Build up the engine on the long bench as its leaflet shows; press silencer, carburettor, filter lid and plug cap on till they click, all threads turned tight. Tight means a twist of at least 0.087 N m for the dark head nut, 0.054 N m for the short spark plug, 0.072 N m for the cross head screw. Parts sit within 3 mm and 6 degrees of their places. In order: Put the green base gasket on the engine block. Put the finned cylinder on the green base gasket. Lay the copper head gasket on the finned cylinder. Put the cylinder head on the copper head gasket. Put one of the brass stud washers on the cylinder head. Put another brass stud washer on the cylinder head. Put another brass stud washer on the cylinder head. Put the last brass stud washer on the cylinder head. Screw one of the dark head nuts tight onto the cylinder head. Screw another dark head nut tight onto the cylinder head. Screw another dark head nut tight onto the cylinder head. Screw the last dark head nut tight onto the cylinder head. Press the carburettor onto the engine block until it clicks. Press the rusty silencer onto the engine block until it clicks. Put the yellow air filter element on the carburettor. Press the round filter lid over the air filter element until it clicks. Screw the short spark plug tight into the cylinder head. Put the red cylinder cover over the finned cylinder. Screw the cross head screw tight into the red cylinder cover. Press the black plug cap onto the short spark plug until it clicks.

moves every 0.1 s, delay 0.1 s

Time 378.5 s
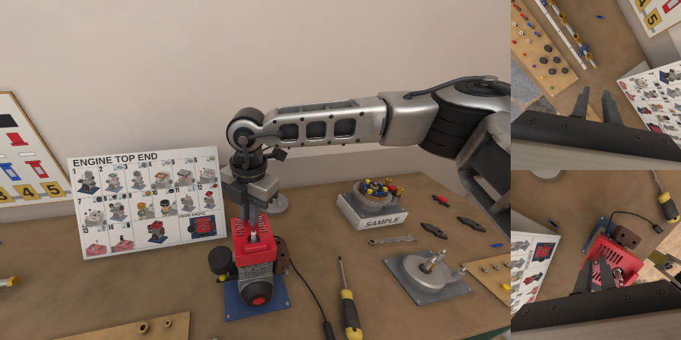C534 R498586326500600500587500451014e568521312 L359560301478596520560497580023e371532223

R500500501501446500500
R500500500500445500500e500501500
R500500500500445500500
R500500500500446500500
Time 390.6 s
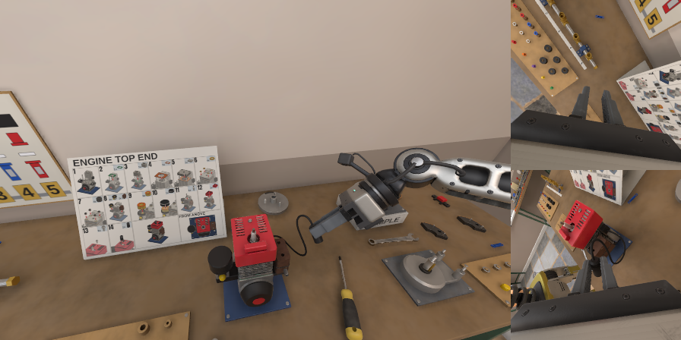C534 R529583318424564494529543585018e622537272 L359560301478596520560497580023e371532223

R450473496531491524500e494512510
R450483493526495519500e490511517
R454492491518498513500e487511521
R466497491510499506500e488510518
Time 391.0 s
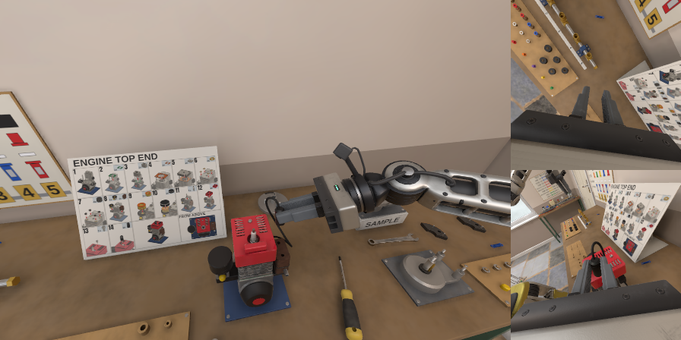C534 R509571318406535505508507599018e620541275 L359560301478596520560497580023e371532223

R479501493e491506513
R491501497e495501507
R497501499e498499503
Re501499500
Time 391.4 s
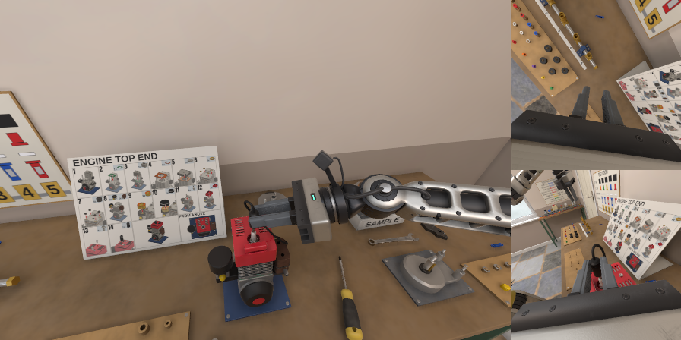C534 R499570315405529507507499600018e616543281 L359560301478596520560497580023e371532223

hold
hold
R501504500500500501500
R501507501
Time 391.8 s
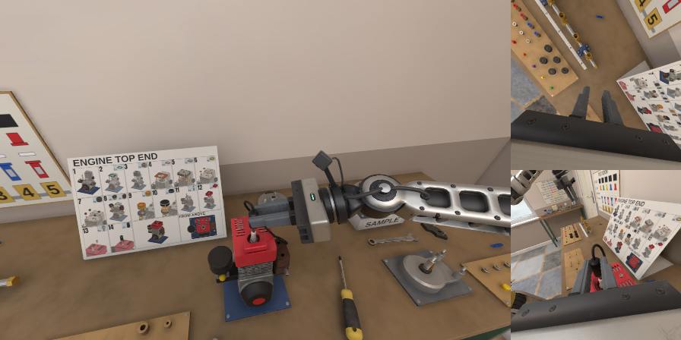C534 R499570315405529507507499600018e616543281 L359560301478596520560497580023e371532223

R501508501
R500509500
R500514499
R500518500
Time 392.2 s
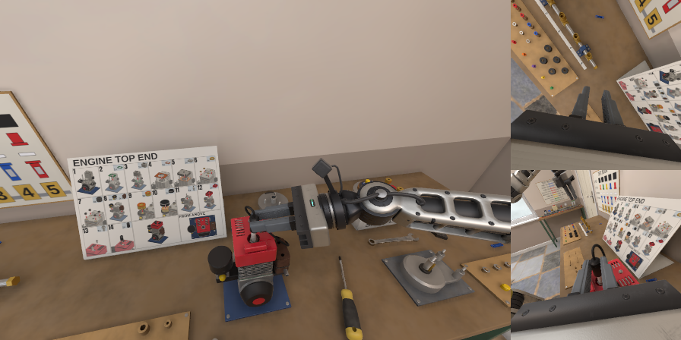C534 R499574315404528507507499600018e616546281 L359560301478596520560497580023e371532223

R500514500
R500510500
R500504500
hold
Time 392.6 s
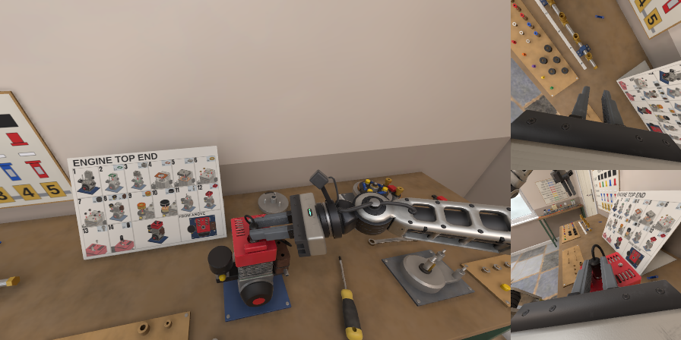C534 R499579315404528507508499600018e615549281 L359560301478596520560497580023e371532223

hold
R501502500
R501504500
R501506500
R500507500
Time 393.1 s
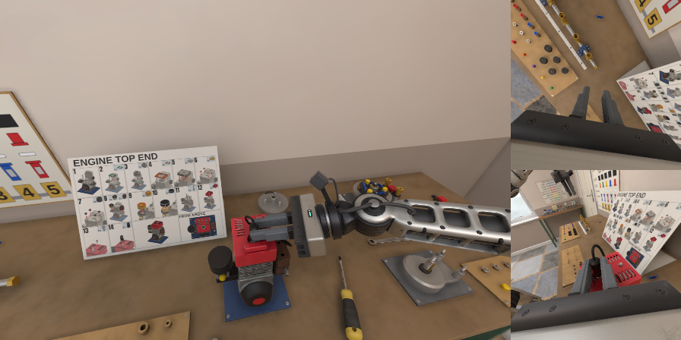C534 R499580315404528508507499600018e615550281 L359560301478596520560497580023e371532223

R500508500
R501507500
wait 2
R501503500
R501499500
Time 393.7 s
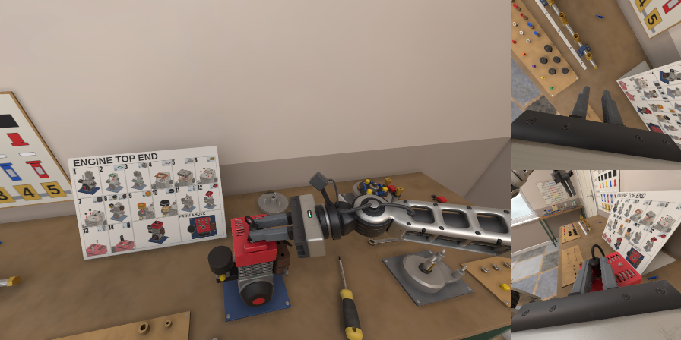C534 R499580315404527508507499600018e615551281 L359560302478596520560497580023e371532223

hold
R501499500500500500510
hold
R501499500
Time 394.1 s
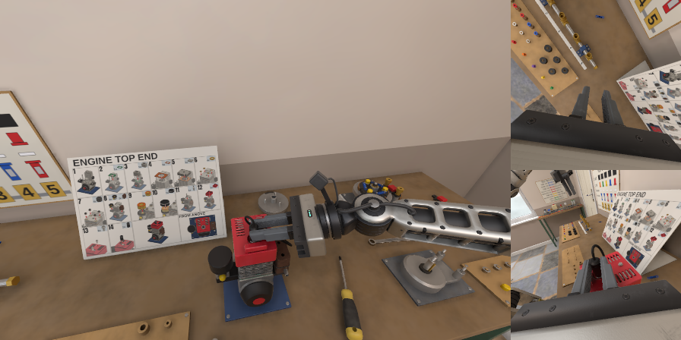C534 R499580315404528507507499600027e615550281 L359560301478596520560497580023e371532223

hold
hold
hold
R505499500
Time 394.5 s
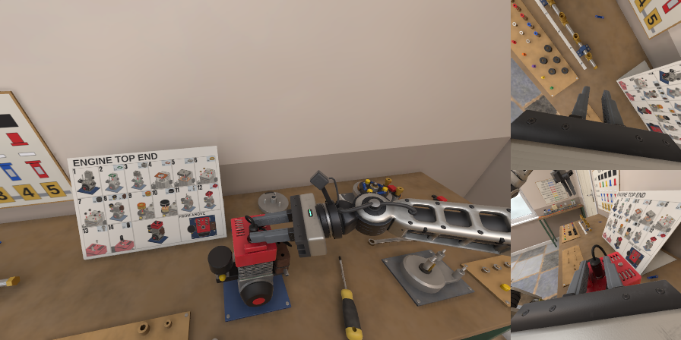C534 R499579315404528507507499600028e615550280 L359560301478596520560497580023e371532223

R512496499500500500520
R523492498
R532488497
R536481497
